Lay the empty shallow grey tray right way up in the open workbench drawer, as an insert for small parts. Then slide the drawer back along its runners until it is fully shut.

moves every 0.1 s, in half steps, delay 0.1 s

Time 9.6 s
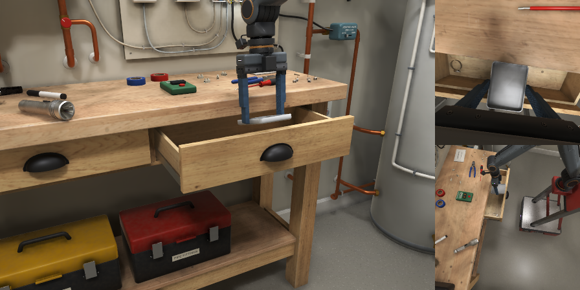C522 R531574477506599488590500544100e576443415

R489542525518502508500
R493542514522500509500
R496544509523500511500
R497546507523500511500
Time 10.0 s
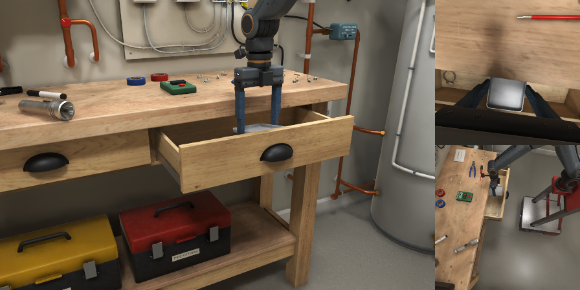C522 R528583483501600498590500544100e575445417

R497548507523500511500
R497550505518500508500
R498548502511500506500
R500540500
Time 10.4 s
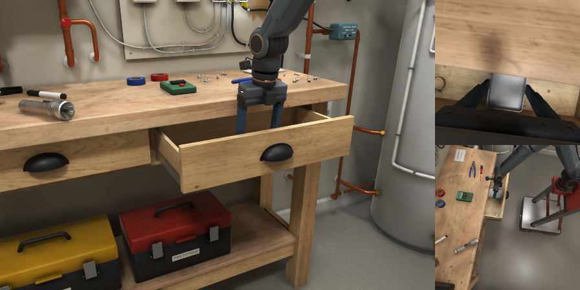C522 R528593484493599513590500544100e574445417

R500528500
R500514500
hold
hold
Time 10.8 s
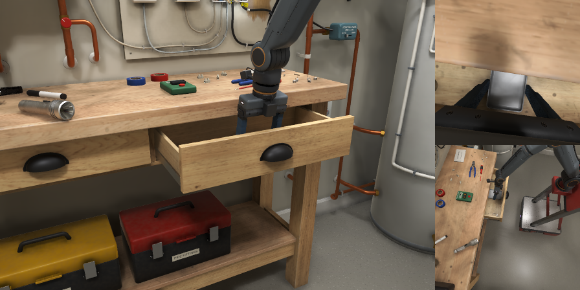C522 R527599484492599515590500544100e572448419

R500500500
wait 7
R500500500500500500529
hold
hold
hold
hold
hold
hold
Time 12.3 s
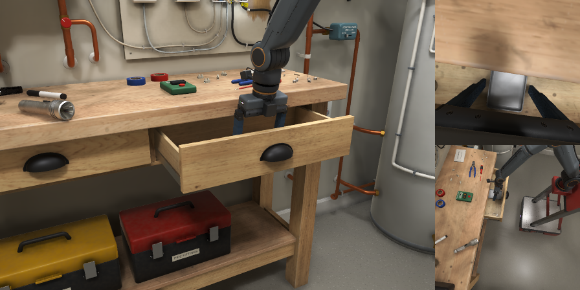C522 R527599484492599515590500544128e572448419

hold
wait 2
R502484500
R502464498502500502500
R503434495
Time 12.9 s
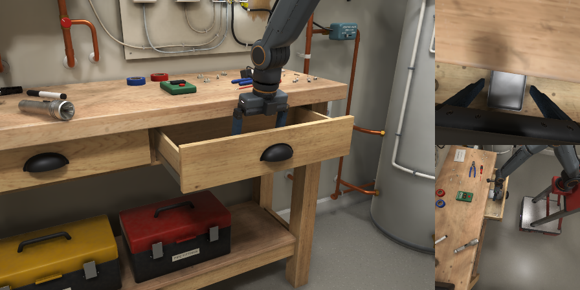C522 R528597484492598515590500544128e573447418

R505412493501500504500
R506398490499500504500
R508398482499500504500
R518412459501500504500
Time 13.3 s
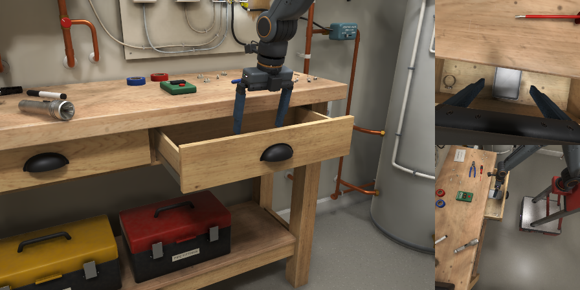C522 R529578482489598516590503544128e580438409

R531434434503500505500
R540464418505500505500
R544488409507500505500
R546512408505502505500
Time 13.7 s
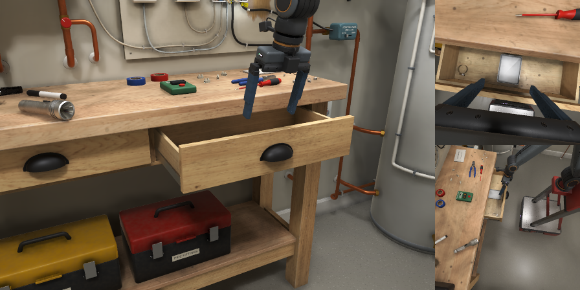C522 R535567468485597520590505544128e591428393

R542528411506502507500
R532558432506500507500
R519580457506500507500
R507594486505500505500
